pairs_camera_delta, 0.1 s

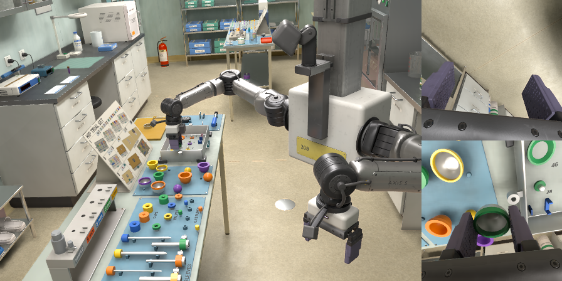R -153 16 1800, 8 91 41, 16 -42 89, 45. L 266 228 895, 8 91 42, -63 -28 73, 94. Base. Camera 864, -8 -91 -42

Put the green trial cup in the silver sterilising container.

R: position x=-19 y=-14 z=+50 rotation rx=-0.1 ry=-1.4 rz=-0.6 grip=-10 | L: position x=+0 y=+1 z=+0 | base forward=+0 left=+0 turn_left=+0.0
